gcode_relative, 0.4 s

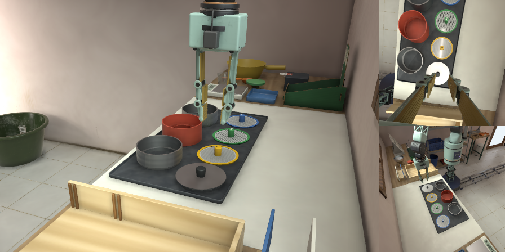R 495 -650 186, -2 1 -100, -1 -100 -1, 44. Base. Camera -283 -877 487, 86 33 -39, 36 -93 1

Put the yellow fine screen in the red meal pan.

G91 G1 X73.1 Y0.3 Z-51.6
